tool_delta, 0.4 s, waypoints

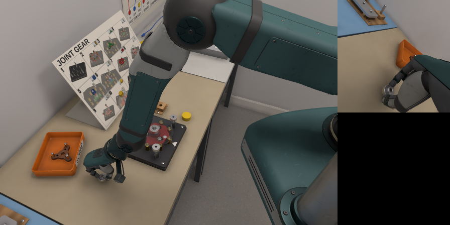R -205 708 412, 0 100 0, -97 0 23, 10, tips 15 29 124, 16 64 125, 6 44 63. Base. Camera 733, 0 72 70, 100 -1 0

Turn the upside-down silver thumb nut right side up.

R510498510500501498490t501514496i502487496m500500500 B500500500
